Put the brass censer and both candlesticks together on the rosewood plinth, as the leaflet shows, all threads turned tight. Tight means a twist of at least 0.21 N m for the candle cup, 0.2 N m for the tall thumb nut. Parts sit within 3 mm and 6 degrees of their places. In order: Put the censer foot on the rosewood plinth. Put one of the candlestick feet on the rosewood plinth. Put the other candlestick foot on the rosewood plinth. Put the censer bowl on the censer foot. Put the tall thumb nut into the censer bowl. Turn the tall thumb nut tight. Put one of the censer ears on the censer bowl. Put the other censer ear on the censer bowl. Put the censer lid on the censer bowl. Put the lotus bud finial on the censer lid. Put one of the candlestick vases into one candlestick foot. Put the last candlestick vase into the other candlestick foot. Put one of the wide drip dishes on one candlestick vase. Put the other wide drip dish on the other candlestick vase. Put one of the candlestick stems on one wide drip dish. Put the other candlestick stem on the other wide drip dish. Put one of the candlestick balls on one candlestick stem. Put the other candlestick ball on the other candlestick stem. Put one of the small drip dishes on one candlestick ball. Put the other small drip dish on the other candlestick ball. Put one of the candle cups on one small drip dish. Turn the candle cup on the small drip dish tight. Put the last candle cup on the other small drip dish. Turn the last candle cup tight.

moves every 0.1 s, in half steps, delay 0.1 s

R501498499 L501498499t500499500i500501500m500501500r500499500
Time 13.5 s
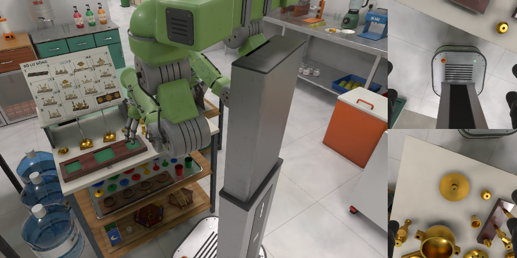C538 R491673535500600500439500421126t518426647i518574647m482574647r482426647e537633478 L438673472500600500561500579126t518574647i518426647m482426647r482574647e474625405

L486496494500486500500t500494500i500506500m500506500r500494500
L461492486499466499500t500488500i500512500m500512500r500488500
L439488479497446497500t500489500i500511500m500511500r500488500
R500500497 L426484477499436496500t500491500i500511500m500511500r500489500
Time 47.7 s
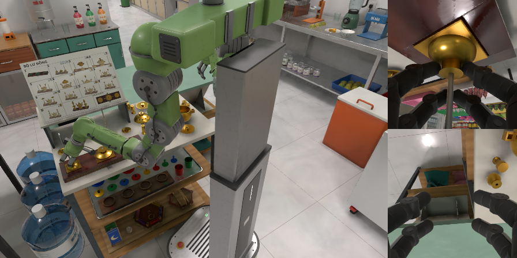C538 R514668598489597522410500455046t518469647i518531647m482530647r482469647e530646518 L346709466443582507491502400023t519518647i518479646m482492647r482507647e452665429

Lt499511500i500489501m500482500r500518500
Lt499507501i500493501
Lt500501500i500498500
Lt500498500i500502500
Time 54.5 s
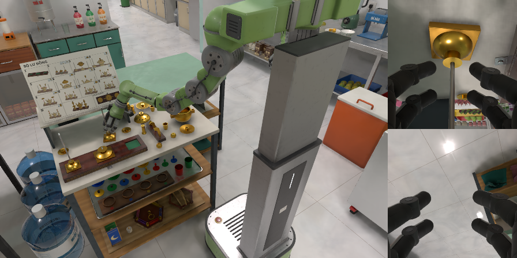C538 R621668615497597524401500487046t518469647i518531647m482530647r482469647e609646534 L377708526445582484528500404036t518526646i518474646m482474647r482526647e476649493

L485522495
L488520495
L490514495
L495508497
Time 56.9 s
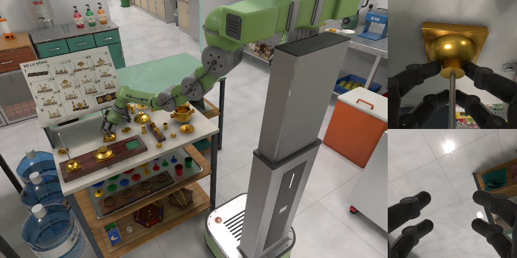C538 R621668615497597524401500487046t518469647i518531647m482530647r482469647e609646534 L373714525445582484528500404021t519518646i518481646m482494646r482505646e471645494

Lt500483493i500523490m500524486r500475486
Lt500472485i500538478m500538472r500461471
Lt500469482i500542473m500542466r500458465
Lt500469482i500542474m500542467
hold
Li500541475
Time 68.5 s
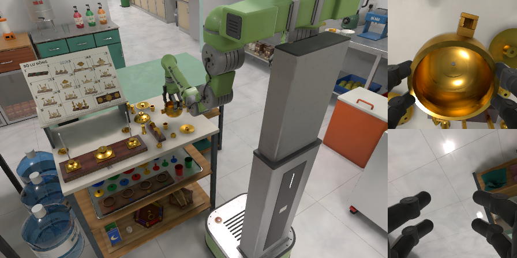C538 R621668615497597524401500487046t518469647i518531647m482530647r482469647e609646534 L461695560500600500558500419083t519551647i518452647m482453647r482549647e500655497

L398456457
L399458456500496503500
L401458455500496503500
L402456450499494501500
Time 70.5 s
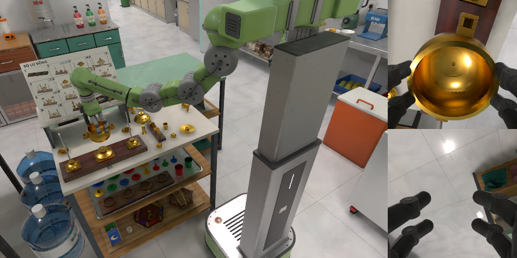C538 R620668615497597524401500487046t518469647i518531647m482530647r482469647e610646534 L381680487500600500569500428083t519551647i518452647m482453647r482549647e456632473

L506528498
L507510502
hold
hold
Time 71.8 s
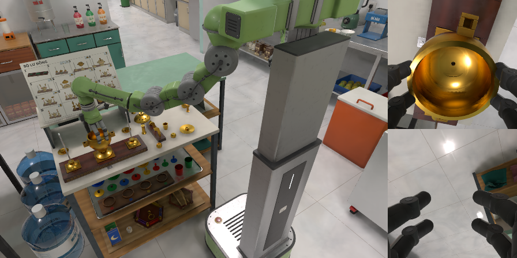C538 R620668615497597524401500487046t518469647i518531647m482530647r482469647e610646534 L381687485500600500570500428083t519551647i518452647m482453647r482549647e457635472

L504492499500500503500i501530496m501530495r501468496
L504494499498498504500i501530496m501530495r501468496
L504496499i501530496m501530495r501468496
L504498499i501530496m501530495r501468496
L504502499i501530496m501530495r501468496
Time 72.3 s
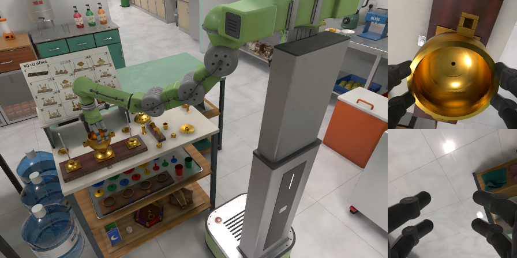C538 R620668615497597524401500487046t518469647i518531647m482530647r482469647e610646534 L381688485498600499570501429083t519551647i518452647m482453647r482549647e458636472

L504504499i501530496m501530495r501468496
L504504499i501530496m501530495r501468496
L504504499t499483499i501530496m501530495r501468496
L504504499i501530496m501530495r501468496
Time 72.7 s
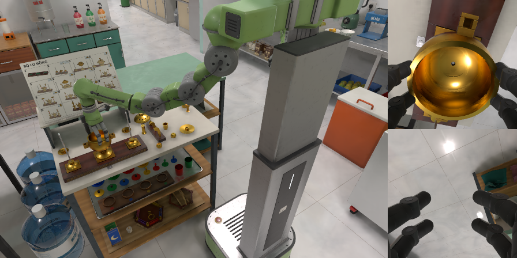C538 R620668615497597524401500487046t518469647i518531647m482530647r482469647e610646534 L381690485498600499570501429083t519551647i518452647m482453647r482549647e458637472

L503504500i501530496m501530495r501468496
L503500500i501530496m501530495r501468496
Li501530496m501529495r501468496
Li502529496m501529495r502468496
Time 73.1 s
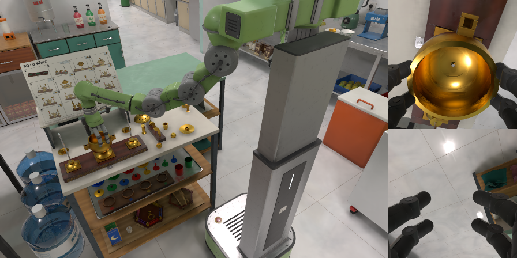C538 R620668615497597524401500487046t518469647i518531647m482530647r482469647e610646534 L381692485498600499570501429083t518551647i518452647m482453647r482549647e458637472

Li502529496m502529495r502468496
L504498499t499486500i501525498m501525497r501473498
Lt500494500i501511500m501511500r501489500
Lt500501500i500499500m500499500r500500501
Lt500501500i500499500m500499500r500501500
Lt500501500i500499500m500499500r500501500
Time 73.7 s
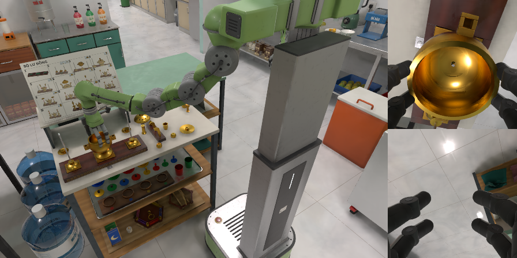C538 R620668615497597524401500487046t518469647i518531647m482530647r482469647e610646534 L381692485498600499570501429086t519553647i518451647m482451647r482551647e458637472

Lt500502500i500499500m500499500r500502500
Lt500504500i500496500m500496500r500504500
Lt500509500i500489500m500488500r500510500
Lt500507500r500508500
Lt500503500
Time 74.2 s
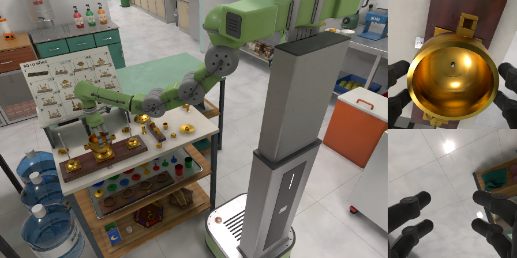C538 R620668615497597524401500487046t518469647i518531647m482530647r482469647e610646534 L381692485498600499570501429101t519560647i518443647m482443647r482558647e458637472

Lm500498500
hold
L501496499t500494500i500501500r500500499
L503476500t500489500i500507500m500506500r500494500
L504450502t500488500i500511500m500510500r500489500
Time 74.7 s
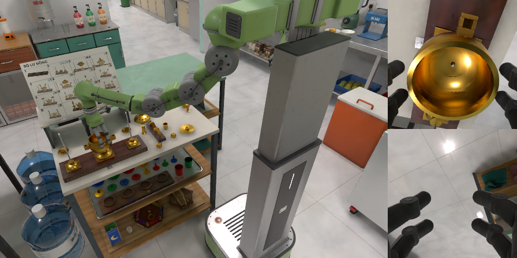C538 R620668615497597524401500487046t518469647i518531647m482530647r482469647e610646534 L381692485498600499570501429102t519558647i518440647m482439647r482560647e458637472

L511432522501500501500i500511500m500510500r500488500
L523426547t500508500i500511500m500510500r500489500
L534434574i500511500m500510500r500488500
L537444590i500512500m500511500r500488500
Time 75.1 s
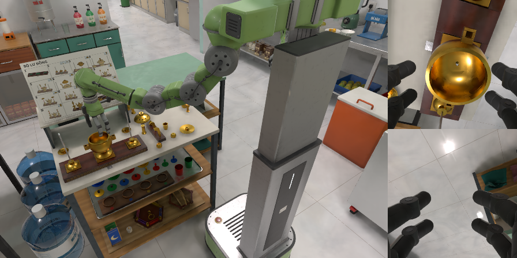C538 R620668615497597524401500487046t518469647i518531647m482530647r482469647e610646534 L383679492497600500570502429085t519554647i518453647m482451647r482547647e458635475

L542456599i500512500m500511500r500488500
L547462598i500512500m500511500r500488500
L557474594i500512500m500512500r500488500
L564482590i500512500m500512500r500488500
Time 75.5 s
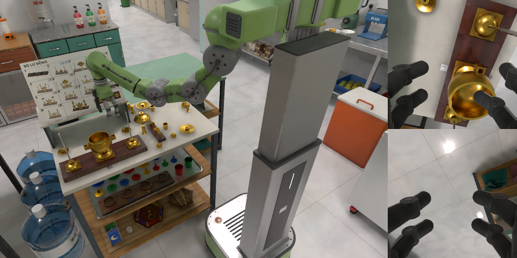C538 R620668615497597524401500487046t518469647i518531647m482530647r482469647e610646534 L391670512497600499570502429076t519559647i518467647m482464647r482532647e461632484

L573492585500502500500i500506500m500513500r500494500
L580500578500506500500i500506500m500506500r500494500
L587512570501508499500t500494500i500503499m500503499r500497499
L590520565500506497500t500479499i500517494m500515494r500483494
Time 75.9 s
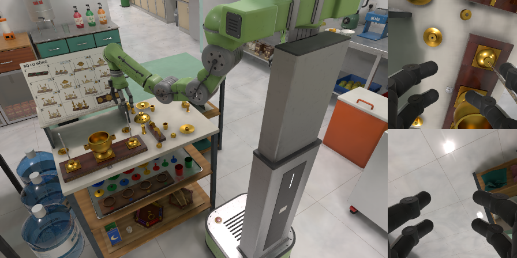C538 R621668615497597524401500487046t518469647i518531647m482530647r482469647e610646534 L406670530497600499568502427066t519559647i518477647m482476647r482523647e468634492

L591526561500506497500t500490500i500501500m500502500r500499500
L591526561501506499500t500492499m500499501
L591526563501510499500t500493500
L588522566500516500500t500488500i500497501
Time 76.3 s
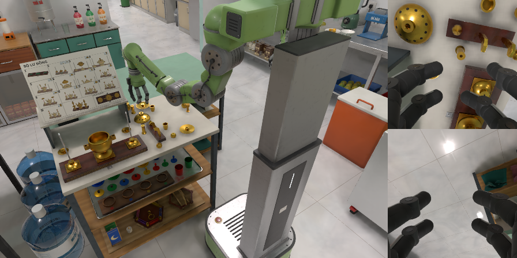C538 R621668615497597524401500487046t518469647i518531647m482530647r482469647e610646534 L424675544497600500565502424048t519544647i518480646m482480646r482519646e479640496

L587522567499520499500t500488500
L585520569500520497500t500488500
L585518572501520499500t500488500
L585520569501520499500t500491498i500513496m500513496r500487496
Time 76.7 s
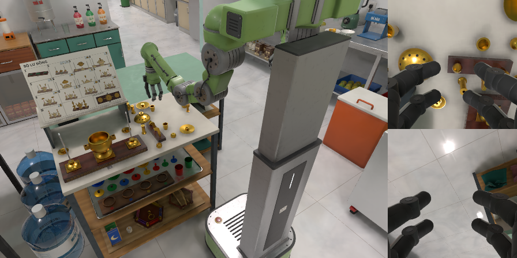C538 R621668615497597524401500487046t518469647i518531647m482530647r482469647e610646534 L442680559498600499554501416034t519529647i518479647m482479647r482521647e487644502

L588522566501520499500t500499500i500499500m500499500r500501500
L588522563501520499500t500499500i500499500m500499500r500501500
L591524561501518499500t500498501i500494502m500494502r500506502
L592526558501518499500r500503501
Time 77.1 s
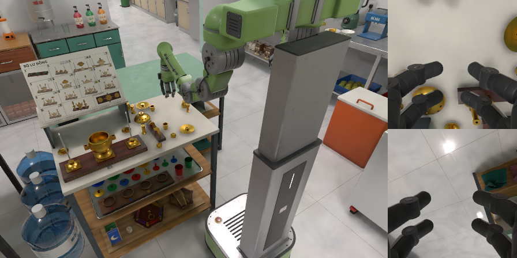C538 R621668615497597524401500487046t518469647i518531647m482530647r482469647e610646534 L460684573498600500542500409027t519524646i518481646m482481646r482519646e495646508

L590530553501518499500
L588534550501516499500i500499500
L576540540501512499500
L558546529501508499500
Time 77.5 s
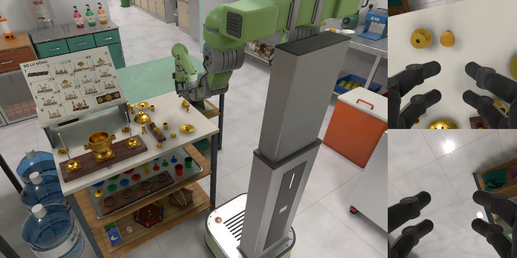C538 R621668615497597524401500487046t518469647i518531647m482530647r482469647e610646534 L480693586499600500530500405026t519521647i518479647m482479647r482521647e504647515

L533548516501504499500
L511544506501502499500
L500528497
hold
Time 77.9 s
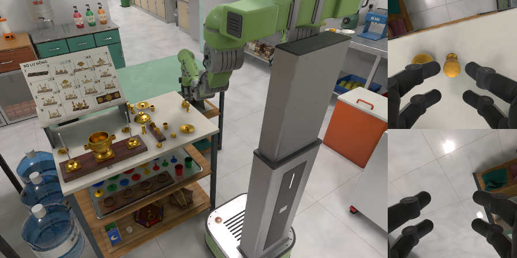C538 R621668615497597524401500487046t518469647i518531647m482530647r482469647e610646534 L484701589499600499528500404026t519521647i518479647m482479647r482521647e506647516

hold
hold
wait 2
L497500497
L495502494
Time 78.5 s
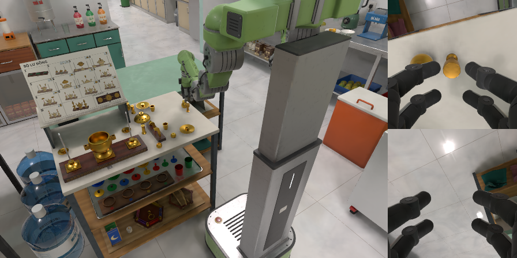C538 R621668615497597524401500487046t518469647i518531647m482530647r482469647e610646534 L484701589499600500528500404026t519521647i518479647m482479647r482521647e506648515

hold
hold
L499498499
hold
L499500499
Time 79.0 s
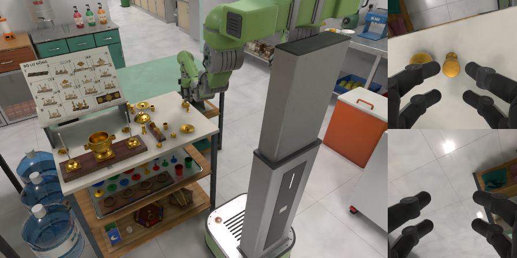C538 R621668615497597524401500487046t518469647i518531647m482530647r482469647e610646534 L483702589499600500528500404026t519521647i518479647m482479647r482521647e506648515

L500510497
L500522500501500499500
L500530500
L499532499
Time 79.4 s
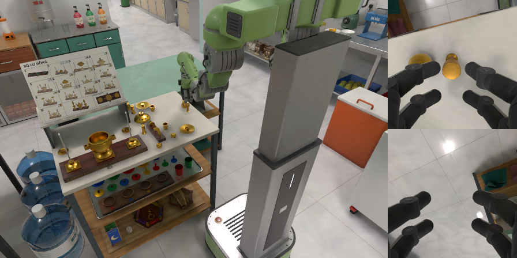C538 R621668615497597524401500487046t518469647i518531647m482530647r482469647e610646534 L483704589500600500528500404026t519521647i518479647m482479647r482521647e506648515

L499530496
L499524496
L499518496
L500512497
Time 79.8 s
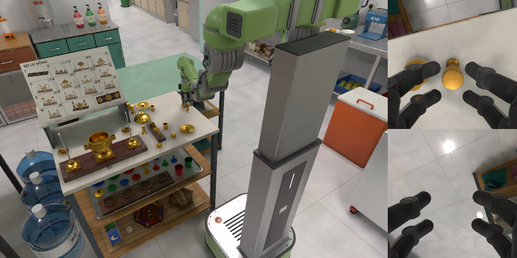C538 R621668615497597524401500487046t518469647i518531647m482530647r482469647e610646534 L483711589500600500528500404026t519521647i518479647m482479647r482521647e505649515

L500506497500500500500
hold
hold
Lt500497500i500503500m500503500r500497500
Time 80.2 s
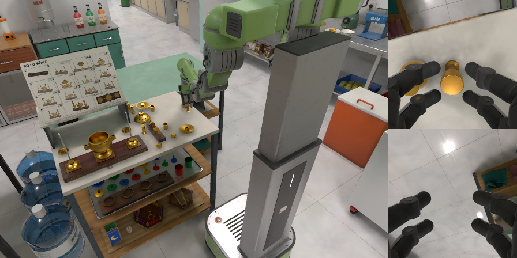C538 R621668615497597524401500487046t518469647i518531647m482530647r482469647e610646534 L483713589500600500528500404026t519521647i518479647m482479647r482521647e506649515

Lt500495500i500505500m500505500r500495500
Lt500495500i500505500m500505500r500495500
Lt500495500i500505500m500505500r500495500
Lt500495500i500505500m500505500r500495500
Lt500495500i500505500m500505500r500495500
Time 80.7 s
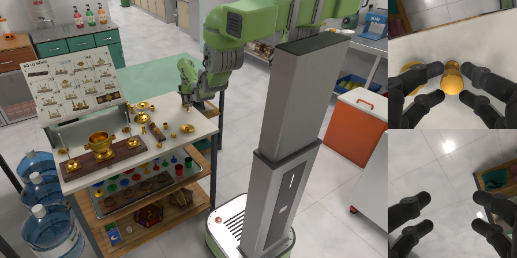C538 R621668615497597524401500487046t518469647i518531647m482530647r482469647e610646534 L483712589500600500528500404016t519515647i518484647m482484647r482516647e506649515

Lt500495500i500505500m500506500r500495500
Lt500495500i500505500m500506500r500495500
Lt500495500i500506500m500506500r500495500
Lt500495500i500506500m500505500r500494500
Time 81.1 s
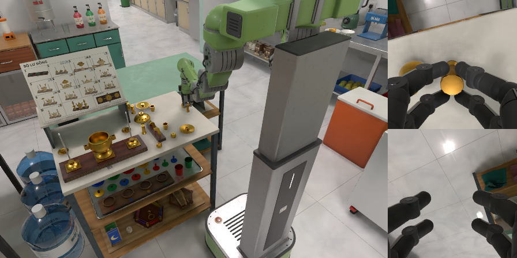C538 R621668615497597524401500487046t518469647i518531647m482530647r482469647e610646534 L483712589500600500528500404004t519509647i518489647m482491647r482510647e506649515

Lt500494497i500510496m500510496r500491496
Lt500480489i500528484m500528483r500472484
Lt500470480i500541469m500541468r500459469
Lt499475485i500535476m500536475r500465476
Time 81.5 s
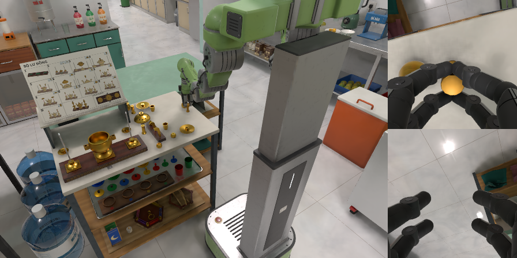C538 R621668615497597524401500487046t518469647i518531647m482530647r482469647e610646534 L483713589500600500528500404000t519505646i518494646m482495647r482506646e506649515

Lt499478487i500532479m500533479r500468479
hold
hold
L497472497500498500500
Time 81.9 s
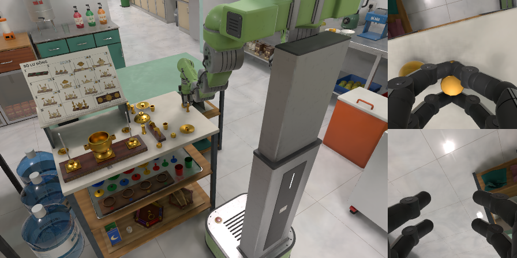C538 R621668615497597524401500487046t518469647i518531647m482530647r482469647e610646534 L483713589500600500528500404000t519504646i518494646m482495646r482505646e506649515

L488446492500496500500
L460436476500492500500t499477486i500534477m500534476r500466477
L435446457500488500500t499474483i500538473m500538472r500463473
L415454447500486500500t499472480i500541468m500541467r500460468
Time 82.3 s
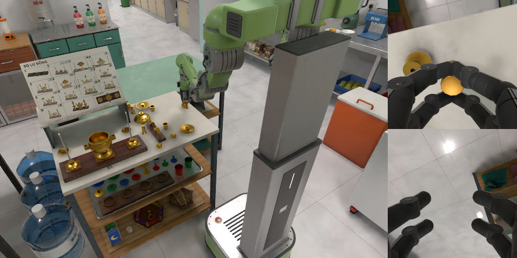C538 R621668615497597524401500487046t518469647i518531647m482530647r482469647e610646534 L480705587500600500531500405000t519504646i518494646m482495646r482505646e504649514

L407460444500484500500t499470479i500542466m500542465r500458466
L406466442499482499500
L406468442499482499500
L404466443499482501500m500542466
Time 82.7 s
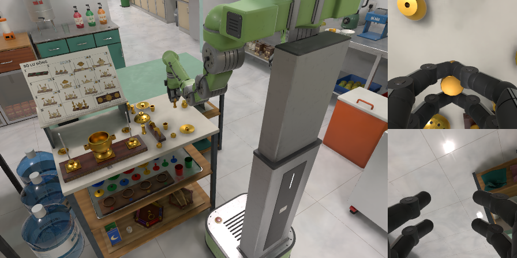C538 R621668615497597524401500487046t518469647i518531647m482530647r482469647e610646534 L462696576500600501541500409000t519503645i518494646m482496646r482505646e497650508

L406466442499482501500
L407468441500482500500
L407468441500482500500
L409468437499482501500
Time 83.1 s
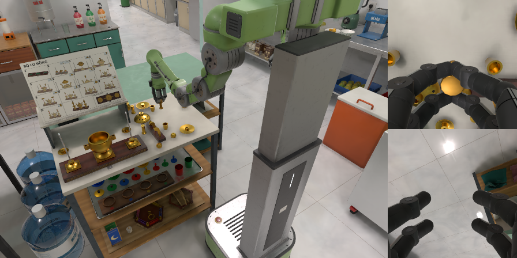C538 R621668615497597524401500487046t518469647i518531647m482530647r482469647e610646534 L443690564501600501553500415000t519503645i518494646m482496646r482505646e488648504

L413468433499480501500
L418470426500480500500
L422472422500482500500
L428474417499484501500
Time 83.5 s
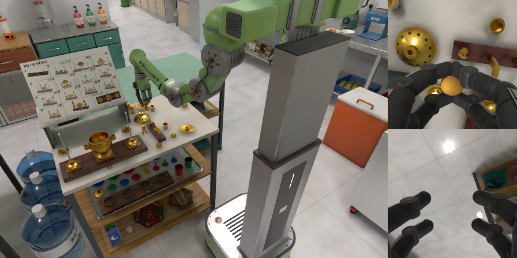C538 R621668615497597524401500487046t518469647i518531647m482530647r482469647e610646534 L425684550500600501564500423000t519503645i518494646m482496646r482505646e479644500

L431474414500486503500
L436476410500486500500
Re500502503 L437476409500486500500e468478464
L440478406499484501500
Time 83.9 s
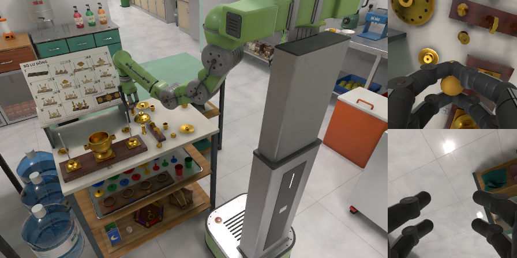C538 R621668615497597524401500487046t518469647i518531647m482530647r482469647e610646534 L411679532500600501572501430000t519503645i518494646m482496646r482505646e472642492

L442480405499484501500
L443484403500486500500
L443484403500486500500
L443490403499486501500
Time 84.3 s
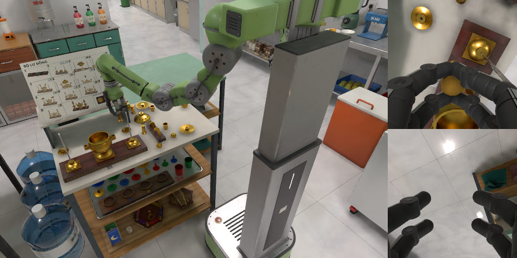C538 R621668615497597524401500487046t518469647i518531647m482530647r482469647e610646535 L399675513500600501579500439000t519503645i518494646m482496646r482505646e466638484

L442496405499484501500
L443512412499480501500
L446528422501474501500
L461550444501478501500
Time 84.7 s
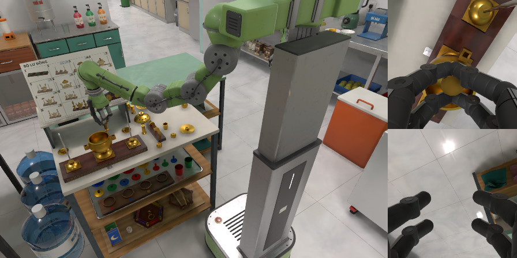C538 R620668615497597524401500487046t518469647i518531647m482530647r482469647e610646535 L387675493500600501586500448000t519503645i518494646m482496646r482505646e459635476

L476560470500484503500
L491558490499490501500
L501544499
L504524502
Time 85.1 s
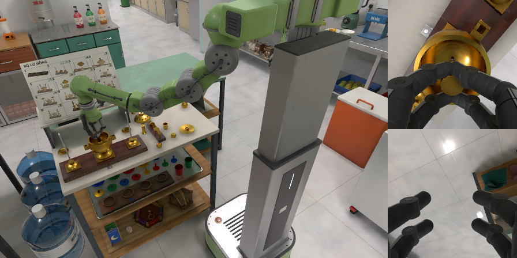C538 R620668615497597524401500487046t518469647i518531647m482530647r482469647e610646535 L381687485500600501592500460000t519503645i518494646m482496646r482505646e456636472

hold
hold
hold
hold
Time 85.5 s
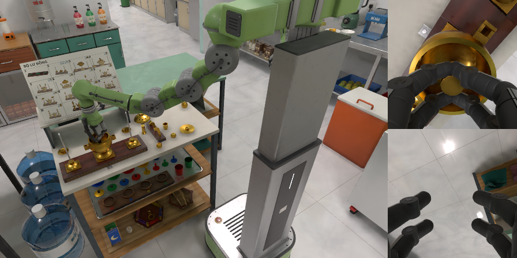C538 R620668615497597524401500487046t518469647i518531647m482530647r482469647e610646535 L381690485500600501592500460000t519503645i518494646m482496646r482505646e457637472

hold
L504496502
L507496502
hold
hold
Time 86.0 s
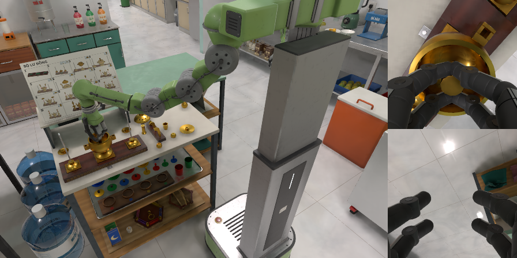C538 R620668615497597524401500487046t518469647i518531647m482530647r482469647e610646535 L381690485500600501592500460000t519503645i518494646m482496646r482505646e457637472

hold
L501502499501500501500
L500506500503500500500
L501508499
L501506499
